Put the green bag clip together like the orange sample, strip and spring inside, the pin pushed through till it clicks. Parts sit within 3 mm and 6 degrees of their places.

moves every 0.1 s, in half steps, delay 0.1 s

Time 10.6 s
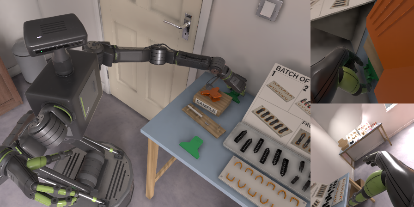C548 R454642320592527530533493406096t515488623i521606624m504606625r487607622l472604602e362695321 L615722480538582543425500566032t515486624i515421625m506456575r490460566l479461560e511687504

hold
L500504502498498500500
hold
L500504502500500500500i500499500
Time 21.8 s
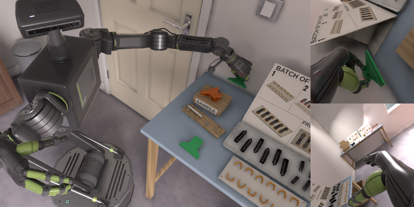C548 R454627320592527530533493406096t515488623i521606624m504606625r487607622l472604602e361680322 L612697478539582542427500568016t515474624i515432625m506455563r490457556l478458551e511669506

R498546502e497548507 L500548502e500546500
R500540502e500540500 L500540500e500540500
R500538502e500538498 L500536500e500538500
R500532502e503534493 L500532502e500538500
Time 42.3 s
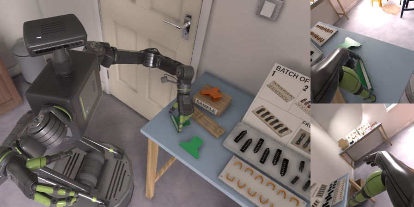C548 R454642320592527530533493406096t515488623i521606624m504606625r487607622l472604602e361696321 L532722429475597492468499595070t515511623i515396624m506457574r490460566l479461559e503701515

hold
hold
L502476502
L502452502
L500438502
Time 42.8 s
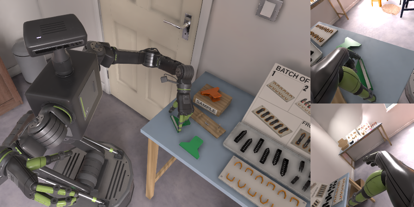C548 R454642320592527530533493406096t515488623i521606624m504606625r487607622l472604602e361696321 L532720429475597492468499595070t515511623i515396624m506457574r490460566l479461559e503701515

L500436502
L500446502
L500460500
L502478502498500500500
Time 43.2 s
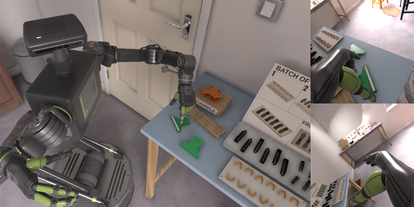C548 R454642320592527530533493406096t515488623i521606624m504606625r487607622l472604602e361696321 L532707429475597492468500595070t515511623i515396624m506457574r490460566l479461559e506695514

hold
hold
hold
hold
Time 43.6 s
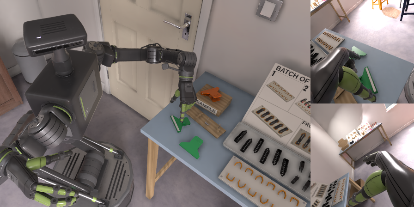C548 R454642320592527530533493406096t515488623i521606624m504606625r487607622l472604602e361696321 L532704429475597492468500595070t515511623i515395624m506457574r490460566l479461559e506694513

Li501499500
Lt500501500
hold
Li500499500
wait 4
L509502502502484498500t500487501i500512501
L517504503501468496500
L521504504501464496500t500486501i500512500
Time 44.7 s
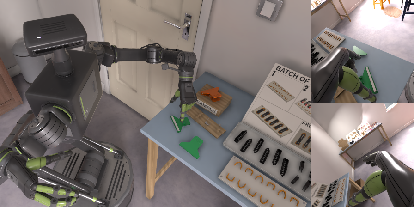C548 R454642320592527530533493406096t515488623i521606624m504606625r487607622l472604602e361696321 L533705429477597491464500593068t515510623i515398625m506457574r490460566l479461559e506693514

L521506504503464495500i500511489
L521506504503464495500i500513484
L521506504503462495500t500500497i501511484e498490509
L521504504502462498500t500496493i501510491
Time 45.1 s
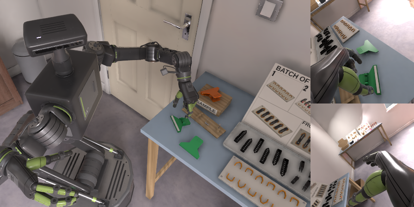C548 R454642320592527530533493406096t515488623i521606624m504606625r487607622l472604602e361696321 L537706429483598487439500580043t515496625i516418616m506457574r490460566l479461559e505693516

L519506504504464497500t500490486i501510497
L519506502504464497500t500489484i501511500
L521506502504464497500t501490487i501505500
L521506502505464497500t501491494i501505500
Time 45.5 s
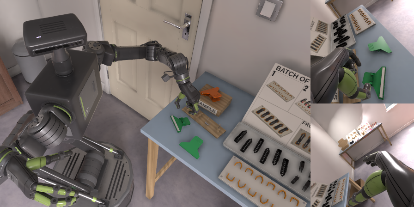C548 R454642320592527530533493406096t515488623i521606624m504606625r487607622l472604602e361696322 L542707430489598485419500559027t516486613i517430608m506457574r490460566l479461559e505692516

L521506502505464497500t501491498
L521506502504464497500t500496500i500501500
L521506502504464499500t500502500i500501500m500500499r500500499l500499499
L521506502506464499500t501497500m500500501r499500500l500499500
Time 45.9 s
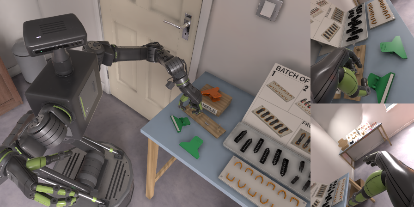C548 R454642320592527530532493406096t515488623i521606624m504606625r487607622l472604602e361696322 L546709430495599486406500535015t517476607i518435608m506457574r490460566l479461559e507691513

L521504502506464499500r500500501
L521506502506464499500r500500501l500500501
L521506502506464499500t500496500
L521506502504464499500t500500499i500501499m500500499r500500499l501500499
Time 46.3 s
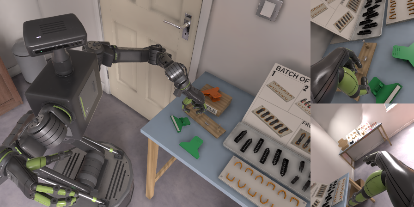C548 R454642320592527530532493406096t515488623i521606624m504606625r487607622l472604602e361696322 L551710430499599490400500507013t517474607i518435608m506457574r490460566l478460559e510690506

L521506504504462501500t500498500i500501500m500499500l501500500
L521506504506464501500t500500499m500500499l500500499e511488465
L521506502506464501500i500501500m500500499r500500499l500500499e511484463
L521506502504464501500t500499500i500499500m500500501r500500501l500500501e511478463
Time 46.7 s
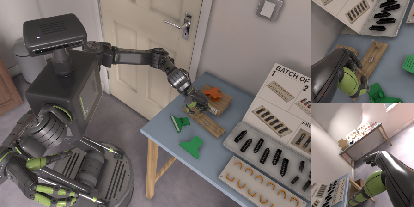C548 R454642320592527530532493406096t515488623i521606624m504606625r487607622l472604602e361696321 L556712431501600493402500479011t517472606i518436608m506456574r490460566l479461559e512689498

L521504502504464501500i500499500m500500501r500500501e511460471
L521506502505464503500e510452469
L521504502505464503500e507458466
L521506502505464503500e505458464
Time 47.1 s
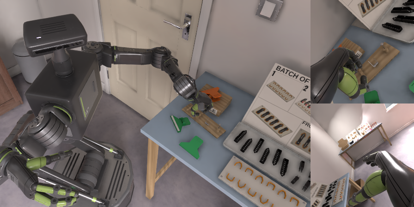C548 R454642320592527530532493406096t515488623i521606624m504606625r487607622l472604602e361696321 L560713431501600497412500453010t517471606i518435608m506457574r490460566l479461560e515681491

L521504502504466501500e503462465
L513502504502480500500e502478479
L503500504500494500500
L500498502
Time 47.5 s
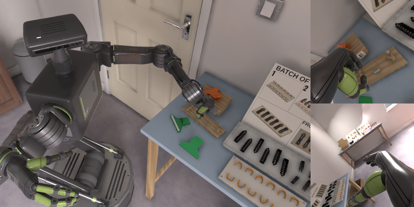C548 R454642320592527530532493406096t515488623i521606624m504606625r487607622l472604602e361696321 L564714431500600500425500434010t517471606i518435608m506457574r490460566l479461560e515674484

hold
L502502500
L510512490500502500500e502498487
L518526480500504500500e497490476
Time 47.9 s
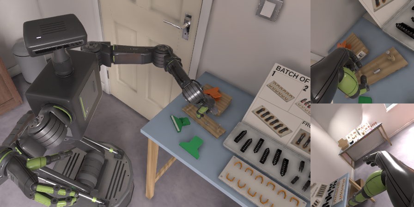C548 R454642320592527530533493406096t515488623i521606624m504606625r487607622l472604602e361696321 L565715431500600500425500434010t517471606i518435608m506457574r490460566l479461560e515674484

L520530480500504500500
L516532487
L509528492500502500500
L505522497
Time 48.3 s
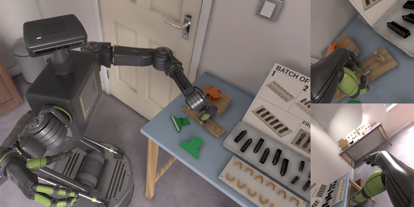C548 R454642320592527530532493406096t515488623i521606624m504606625r487607622l472604602e362696321 L568722427500600500424500435010t517471606i518435608m506457574r490460566l479461560e515674479

L504516499
L500512500
L500506502
hold
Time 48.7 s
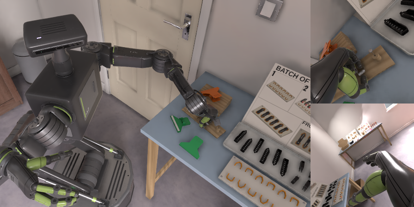C548 R454642320592527530533493406096t515488623i521606624m504606625r487607622l472604602e362696321 L569725426500600500423500436010t517471606i518435608m506457574r490460566l479461560e515676478

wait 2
Lt500495500i500505500
hold
Li500505500
Li501505500
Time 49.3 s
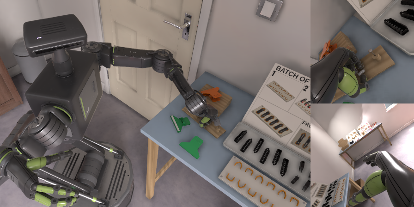C548 R454642320592527530533493406096t515488623i521606624m504606625r487607622l472604602e362696321 L569725427500600500423500436005t517468607i518438608m506457574r490460566l479461560e515677478

Lt500499500i501505500
Lt500503500i501505500
Lt500504500i500505500
Li500505500
